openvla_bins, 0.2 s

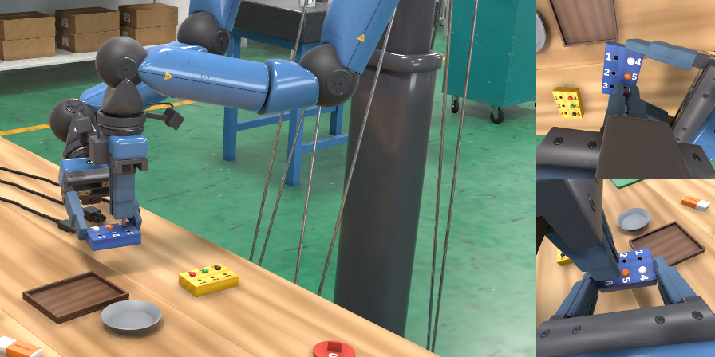R -242 71 1301, 37 74 -55, -89 11 -45, 74. L -222 45 1295, -6 94 33, -46 -32 83, 8. Camera 579, 5 -94 -33

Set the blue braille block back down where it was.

128 128 128 128 128 128 169 128 130 130 128 128 128 1
